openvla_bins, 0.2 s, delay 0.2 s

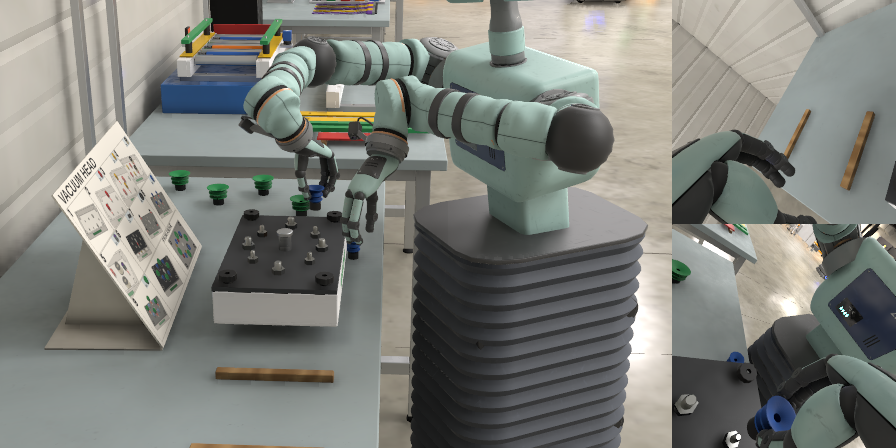R -36 -57 1667, 0 93 37, 78 -23 58, 21, tips 13 23 104, 20 56 105, 6 56 105. L 39 11 1421, 0 93 37, 47 -32 82, 38, tips 13 -14 105, 20 -65 106, 5 -65 105. Base. Camera 750, 0 -93 -37

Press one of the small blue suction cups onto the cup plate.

128 135 130 128 128 128 18 128 127 129 128 128 128 128 129 129 128 128 128 128 128 128 120 128 128 128 128 128 128 128 128 128 128 128 128
